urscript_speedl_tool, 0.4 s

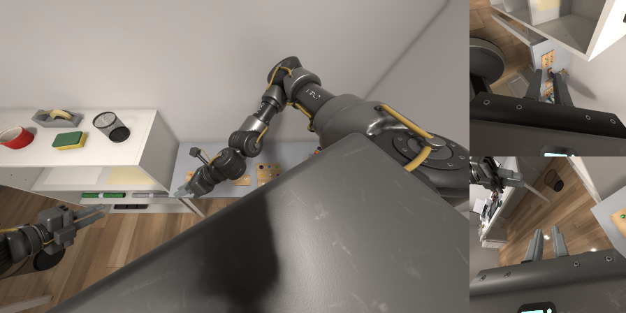R -182 513 160, -81 54 -23, 13 54 83, 18. L -438 526 98, 34 73 59, 23 -68 70, 22. Base. Head -30 60. Camera 789, 0 87 50, 100 0 0

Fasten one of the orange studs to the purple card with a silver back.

speedl(in_tool([-0.104, 0.097, -0.031, -0.36, 0.45, -0.17]), a=5) # right
rq_move(214) # right
speedl(in_tool([-0.058, 0.018, 0.189, -0.07, -0.17, -0.68]), a=5) # left
rq_move(205) # left
set_base([0.000, 0.000, 0.000])
set_head([0.00, 0.00])
